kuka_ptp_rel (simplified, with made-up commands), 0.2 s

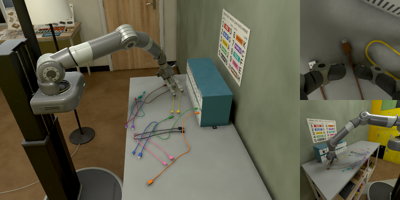R joints -19 74 37 67 129 -50 -22, 667 447 25, 28 8 -96, 34 -94 2, 11, tips 0 -18 158, 30 123 159, 0 16 160, -30 124 157. Torso joints 890. Base. Camera 510 -1015 893, 0 83 -55, 100 -4 -5

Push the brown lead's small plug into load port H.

PTP_REL {A1 -0.99, A2 0.58, A3 -1.96, A4 -1.07, A5 -1.28, A6 2.62, A7 -0.88}
GRIP(7.1)
SET_thumb({thumb_x 0.0, thumb_y 0.6, thumb_z -0.1})
SET_index({index_x 0.0, index_y 2.0, index_z -1.0})
SET_middle({middle_x 0.0, middle_y -0.1, middle_z 0.7})
SET_ring({ring_x 0.0, ring_y 0.9, ring_z -0.8})
